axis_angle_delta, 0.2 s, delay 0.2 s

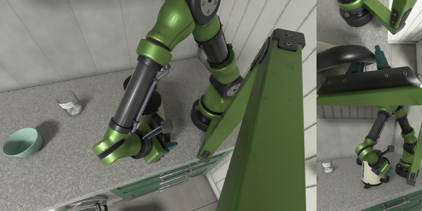R 88 246 114, -31 -63 -71, -87 49 -5, 32. Camera 18 435 540, 32 -54 -78, -86 -50 0

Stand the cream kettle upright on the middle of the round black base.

position: 0.1 0.2 4.2; rotation: -0.37 -0.92 -0.10 2.3; gripper: 0.1
